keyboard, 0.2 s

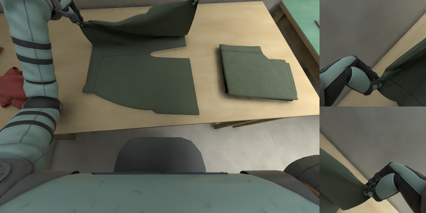R 116 229 470, -3 94 33, -7 -34 94, 1, tips 13 26 104, 18 38 104, 3 40 106. L -315 296 458, -2 95 30, 7 30 -95, 0, tips 14 -27 103, 18 -38 104, 3 -35 104. Base. Head 0 56. Camera 419, 0 95 32, 100 0 0

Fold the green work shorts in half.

R> f1 x1 L> f1
